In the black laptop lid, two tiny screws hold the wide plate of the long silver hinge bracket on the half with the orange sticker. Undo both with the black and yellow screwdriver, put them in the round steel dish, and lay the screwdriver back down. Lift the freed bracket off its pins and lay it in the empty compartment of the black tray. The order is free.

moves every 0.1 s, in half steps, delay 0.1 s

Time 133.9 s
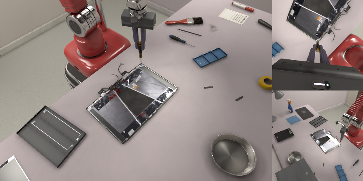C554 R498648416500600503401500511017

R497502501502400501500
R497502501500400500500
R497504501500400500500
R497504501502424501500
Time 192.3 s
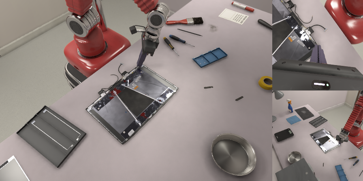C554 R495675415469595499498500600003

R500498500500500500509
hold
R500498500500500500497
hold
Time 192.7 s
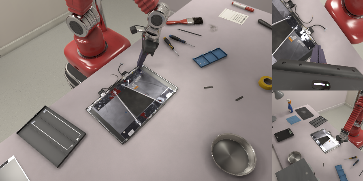C554 R495675415469595499498500600002

hold
R499498502500500500509
hold
R498498499501500498497
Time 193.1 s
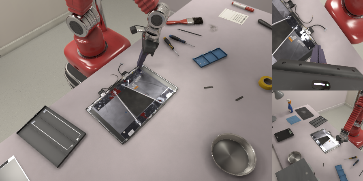C554 R495675415469595499498500600002

hold
hold
R502498501500500500509
R503490499
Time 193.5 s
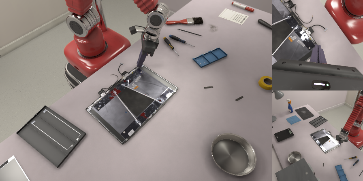C554 R495675415469595500498500600002

R503480495
R507464488500500500497
R514446480499498502500
R525442466499490502500
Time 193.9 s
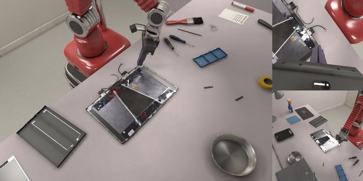C554 R497668412469595499498500600003

R537452445497480501509
R551468421497466501500
R564484403496454502500
R573494392496448502500
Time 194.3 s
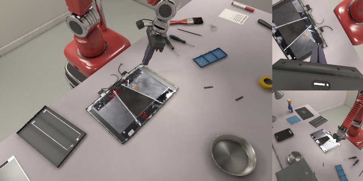C554 R505661399469595493479501598002

R576496389495446501500
R577496388495444501500
R577496388495444501500
R577496388495444501500
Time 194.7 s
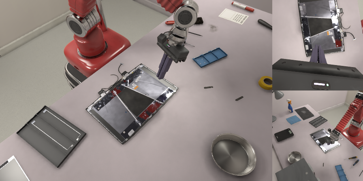C554 R522660375473594479442502582003

R579494389495444501500
R581494390495444501500
R581496390496444500500
R581496390496444500500
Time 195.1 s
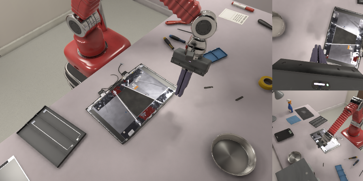C554 R539659351482593467414502551003

R581494390495444501500
R580494391495444501500
R581496392496444500500
R578498398494446499500
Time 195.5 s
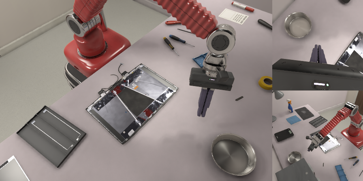C554 R556658328495592461401500513003

R570504409496454500500
R557516427497464498500
R541532445497478498500
R529542462497488498500
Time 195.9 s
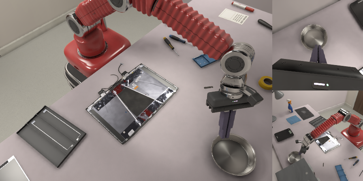C554 R571662308508591459402500481003

R522550474
R513544482
R505530491
R502518497
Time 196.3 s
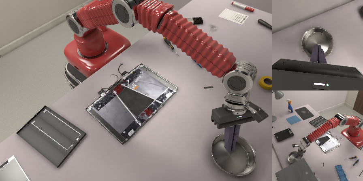C554 R574671304509591459402500479003

R500512500
R500508500
R499504502
hold
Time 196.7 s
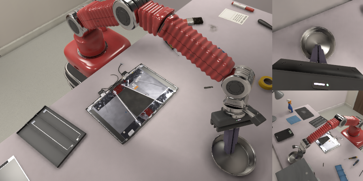C554 R574673304510590458402501479003

hold
R499502502502500501510
R499500502502500501506
R499498502
hold
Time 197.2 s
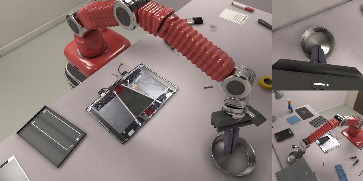C554 R574673304509591459402500479003

hold
hold
hold
hold
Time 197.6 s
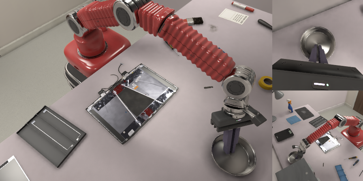C554 R574673304509591459402500479008

hold
hold
hold
hold
